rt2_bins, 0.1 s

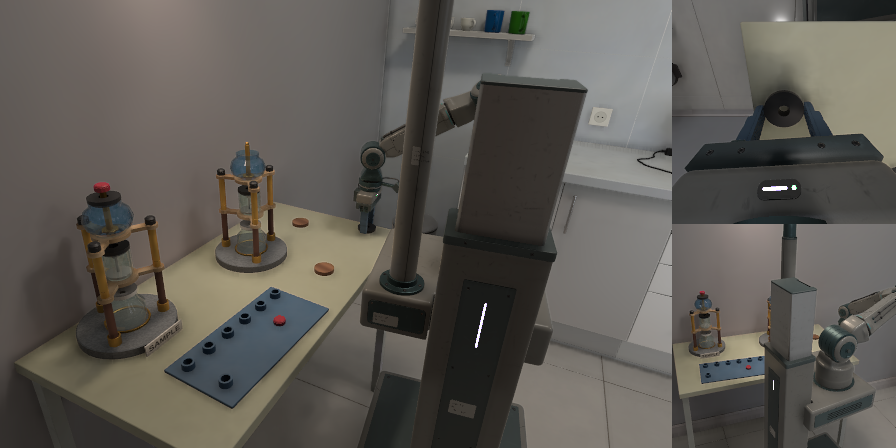R 380 326 18, 0 1 -100, -100 6 0, 56. Base. Camera -848 70 622, 86 25 -44, 30 -95 4

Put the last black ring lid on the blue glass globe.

0 127 129 135 128 128 128 146 128 128 128
